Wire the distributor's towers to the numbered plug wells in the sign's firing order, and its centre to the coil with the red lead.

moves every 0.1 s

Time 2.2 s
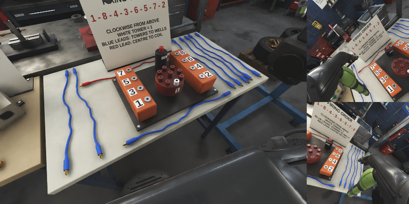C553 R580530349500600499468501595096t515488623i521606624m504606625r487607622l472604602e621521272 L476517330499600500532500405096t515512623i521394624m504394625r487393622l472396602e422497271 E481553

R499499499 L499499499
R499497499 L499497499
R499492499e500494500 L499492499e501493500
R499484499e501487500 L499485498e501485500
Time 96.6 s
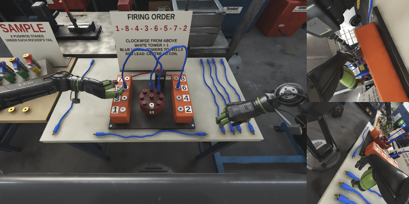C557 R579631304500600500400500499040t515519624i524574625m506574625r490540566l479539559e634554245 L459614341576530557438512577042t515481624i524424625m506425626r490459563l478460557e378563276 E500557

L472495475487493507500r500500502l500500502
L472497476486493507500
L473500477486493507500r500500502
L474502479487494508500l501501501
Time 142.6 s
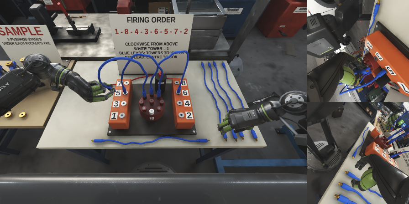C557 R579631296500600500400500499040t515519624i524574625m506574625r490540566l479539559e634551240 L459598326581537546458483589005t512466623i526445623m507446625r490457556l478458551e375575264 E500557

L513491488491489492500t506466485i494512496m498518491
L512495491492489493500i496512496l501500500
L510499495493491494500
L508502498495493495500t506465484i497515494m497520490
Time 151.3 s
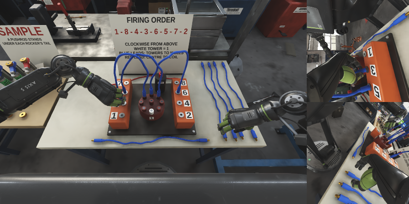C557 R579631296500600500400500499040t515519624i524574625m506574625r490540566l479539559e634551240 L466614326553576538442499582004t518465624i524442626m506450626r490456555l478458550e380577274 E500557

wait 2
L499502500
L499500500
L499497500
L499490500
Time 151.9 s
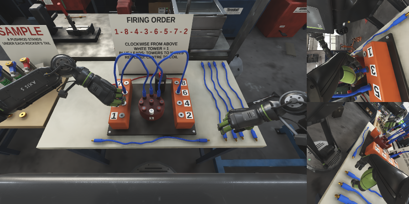C557 R579631296500600500400500499040t515519624i524574625m506574625r490540566l479539559e634551240 L466613326552577538442499582004t519465624i524442626m506450626r490456555l478458550e380576274 E500557

L499482500t503454473i494526488m497523484
L499475499t503454472i494527487m497524484
L499477497t503452470i494528486m497525483
L500478498
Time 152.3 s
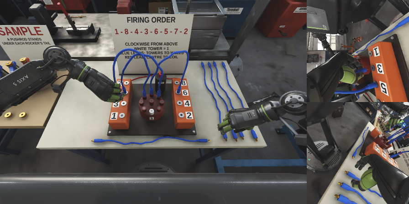C557 R579631296500600500400500499040t515519624i524574625m506574625r490540566l479539559e634551240 L466605326552577538442499582003t520465624i525442626m506450626r490456555l478458550e380574275 E500557

L500482499
L499487499
L499492499t502454473i495527487m497522484
L499496499t500460480i496523490m498518488
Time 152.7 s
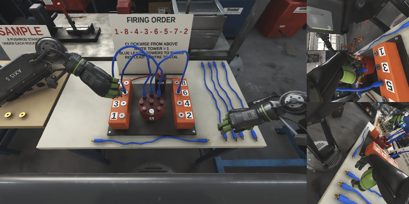C557 R579631296500600500400500499040t515519624i524574625m506574625r490540566l479539559e634551240 L466599326552577538442499582003t521464624i524441626m506452626r490456555l478458550e380572276 E500557

L500498499t500463482i496522491m498517489
L500499499
Lt500462481m498518488
hold
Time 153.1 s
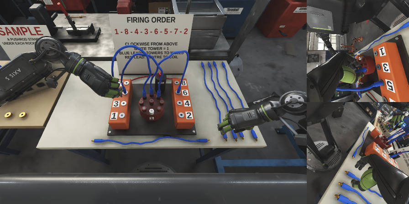C557 R579631296500600500400500499040t515519624i524574625m506574625r490540566l479539559e634551240 L466599326552577538442499582003t521464625i523440627m506452626r490456555l478458550e380572276 E500557

hold
L500509499500500503500
L501518499500500507500
L501520499500500507500
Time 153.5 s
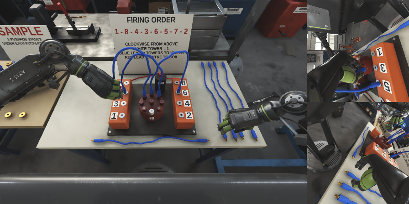C557 R579631296500600500400500499040t515519624i524574625m506574625r490540566l479539559e634551240 L466603326548579538442496582003t522464625i523440627m506452626r490456555l478458550e381572277 E500557

L501516499500500505500
L500510499
hold
hold
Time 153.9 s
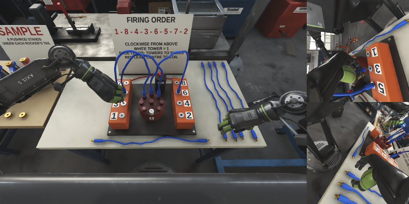C557 R579631296500600500400500499040t515519624i524574625m506574625r490540566l479539559e634551240 L466608326545581537442494582003t522464625i523440627m506452626r490456555l478458550e381574278 E500557

hold
hold
L499500499502500500500
L499502499504500501500
L499504498
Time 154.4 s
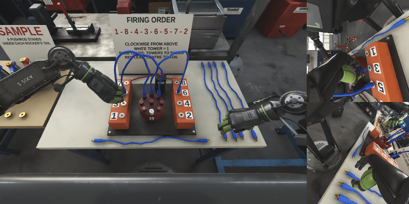C557 R579631296500600500400500499040t515519624i524574625m506574625r490540566l479539559e634551240 L466609326544580540443491581003t522464625i523440627m506452626r490456555l478458550e381574277 E500557

L499506498
L500507499
L500507500
L499507500
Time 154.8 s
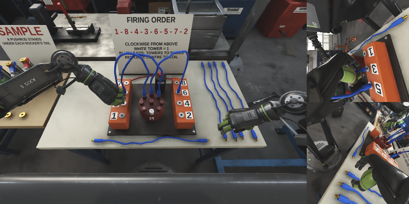C557 R579631296500600500400500499040t515519624i524574625m506574625r490540566l479539559e634551240 L466612326544580540443491581003t522464625i523440627m506452626r490456555l478458550e381575276 E500557

L499507500
L499506499t500459478i497526489m498520487
L499505499t500456474i496529487m497522485
Lt501452470i496531485m497524483
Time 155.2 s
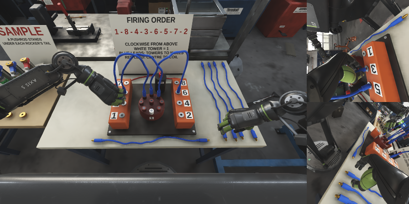C557 R579631296500600500400500499040t515519624i524574625m506574625r490540566l479539559e634551240 L466613326544580541443491581002t522463625i523440627m506452626r490456555l478458550e381575277 E500557

Lm497523483
hold
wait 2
L498503500
L498501500
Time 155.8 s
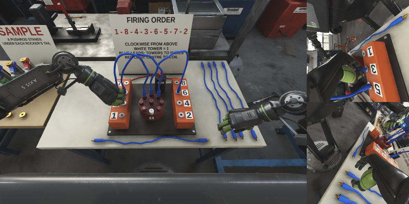C557 R579631296500600500400500499040t515519624i524574625m506574625r490540566l479539559e634551240 L466613326544580541443491581002t522463625i523440627m506453626r490456555l478458550e381575277 E500557

L498498500
L498491499
L499483499
L499475499501500500500
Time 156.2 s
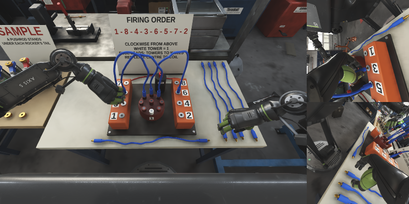C557 R579631296500600500400500499040t515519624i524574625m506574625r490540566l479539559e634551240 L466609326544580540442491581002t523463625i523440627m506452626r490456555l478458550e381574276 E500557

L499476498
L500478499
L500482499
L500487499
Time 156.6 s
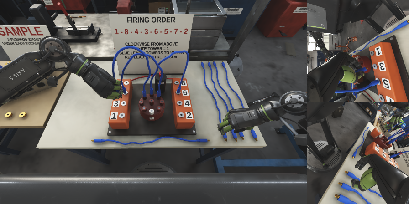C557 R579631296500600500400500499040t515519624i524574625m506574625r490540566l479539559e634551240 L466601326544580541443490581002t523463625i523440627m506453626r490456555l478458550e381571278 E500557

L500492499
L499495499
L499498499
hold
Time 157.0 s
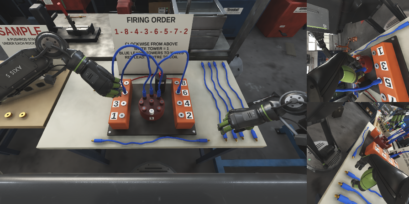C557 R579631296500600500400500499040t515519624i524574625m506574625r490540566l479539559e634551240 L466598326544580541443490581002t523463625i523440627m506453626r490456555l478458550e381570278 E500557

hold
hold
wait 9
L500509499500500501500
L500519498499500502500
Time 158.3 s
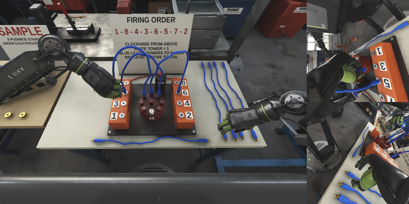C557 R579631296500600500400500499040t515519624i524574625m506574625r490540566l479539559e634551240 L466602326543581540443490581002t523463625i523440627m506453626r490456555l478458550e381571278 E500557

L500521498499500502500
L500518499500500502500
L500510499
hold
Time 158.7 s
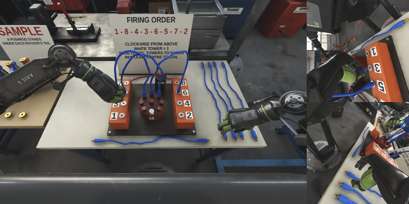C557 R579631296500600500400500499040t515519624i524574625m506574625r490540566l479539559e634551240 L466608326541582540443489581002t523463625i523440627m506453626r490456555l478458550e381573278 E500557

hold
hold
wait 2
L499501499501500498500
L498502499501500496500
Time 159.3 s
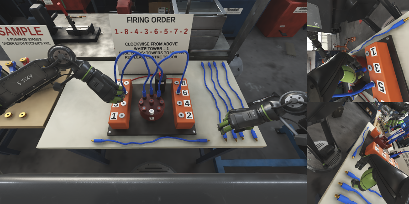C557 R579631296500600500400500499040t515519624i524574625m506574625r490540566l479539559e634551240 L466609326543581540443490581002t523463625i523440627m506453626r490456555l478458550e381573277 E500557

L498505499
L499506500
L500507499
L500506499
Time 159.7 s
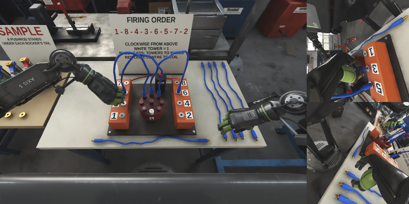C557 R579631296500600500400500499040t515519624i524574625m506574625r490540566l479539559e634551240 L466611326544580540443490581002t523463625i523440627m506453626r490456555l478458550e381574276 E500557

L499507500
L499508500
L498507500500500500500
hold
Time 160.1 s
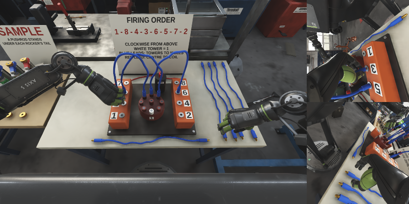C557 R579631296500600500400500499040t515519624i524574625m506574625r490540566l479539559e634551240 L466613326545579541443491581002t522463625i523440627m506453625r490456555l478458550e381575276 E500557

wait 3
L498504500
L498503500
L498502500
L499499500
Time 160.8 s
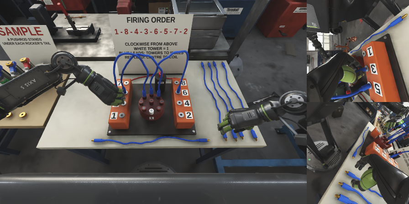C557 R579631296500600500400500499040t515519624i524574625m506574625r490540566l479539559e634551240 L466613326545580541443491581002t523463625i523440627m506453625r490456555l478458550e381575276 E500557

L499491500e499493502
L498483500
L498477499
L500477498
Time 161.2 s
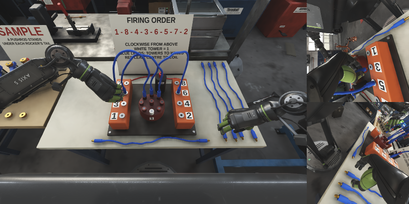C557 R579631296500600500400500499040t515519624i524574625m506574625r490540566l479539559e634551240 L465606326545580541443491581002t523463625i523440627m506453625r490456555l478458550e380572277 E500557

L500479498
L500481499
L500486499
L500492499
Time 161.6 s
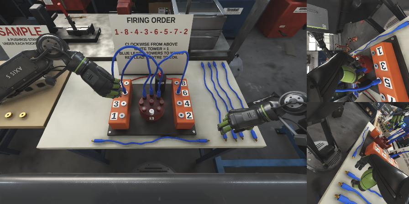C557 R579631296500600500400500499040t515519624i524574625m506574625r490540566l479539559e634551240 L465599326544580541443490581002t523463625i523440627m506453625r490456555l478458550e380570278 E500557

L499496499
hold
hold
hold
hold
hold
hold
hold
hold
hold
hold
hold
L500499499
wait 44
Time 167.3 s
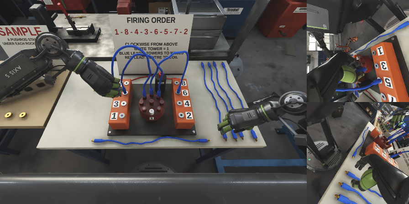C557 R579631296500600500400500499040t515519624i524574625m506574625r490540566l479539559e634551240 L465599326545580541443491581002t523463625i523440627m506453625r490456555l478458550e380570278 E500557

hold
L501510498500500502500
L502520498499500504500
L501522498499500504500
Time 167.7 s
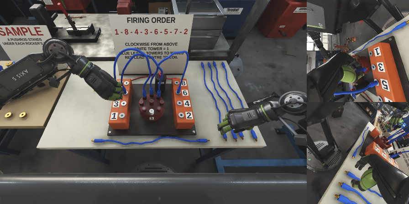C557 R579631296500600500400500499040t515519624i524574625m506574625r490540566l479539559e634551240 L466604326542582540443489582002t523463625i523440627m506453625r490456555l478458550e381571279 E500557

L500517499500500503500
L500510499
hold
hold
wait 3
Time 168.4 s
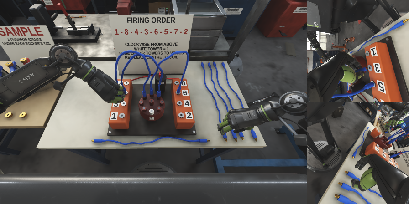C557 R579631296500600500400500499040t515519624i524574625m506574625r490540566l479539559e634551240 L466608326540582540443488582002t523463625i523440627m506453625r490456555l478458550e382572279 E500557

L499501499500500499500
L498502499501500498500
L498505499
L499506499
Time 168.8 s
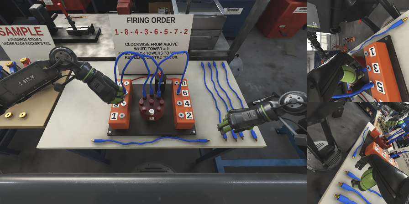C557 R579631296500600500400500499040t515519624i524574625m506574625r490540566l479539559e634551240 L466610326542581540443488582002t523463625i523440627m506453625r490456555l478458550e381573278 E500557

L500507499
L500506499
L499507499
L499508500
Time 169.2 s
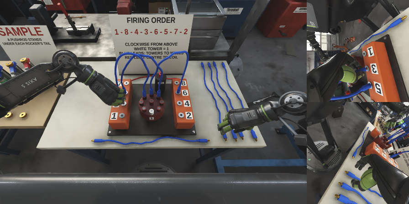C557 R579631296500600500400500499040t515519624i524574625m506574625r490540566l479539559e634551240 L466613326542581541443488582002t523463625i523440627m506453625r490456555l478458550e381574277 E500557

L498507500
hold
hold
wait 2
L498503500t501457474i495528487m497519486r499501501l501501501
